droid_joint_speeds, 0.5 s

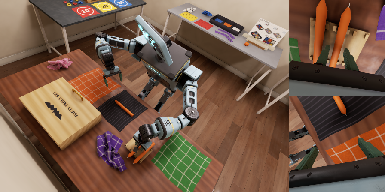R joints 128 59 -81 122 107 -79 -7, 443 -182 99, 0 37 -93, 95 -30 -12, 110. L joints 127 34 -91 64 91 -90 26, 660 287 30, 0 -1 -100, -7 -100 1, 38. Torso joints 272. Base. Camera 1048 412 1005, -58 -29 -76, -63 75 19

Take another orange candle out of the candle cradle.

[0.00, 0.00, 0.00, 0.00, 0.00, 0.00, 0.00, 0.00, -0.01, 0.01, 0.00, 0.01, -0.01, 0.01, 0.00, 0.71, 0.000, 0.000, 0.000, 0.000]
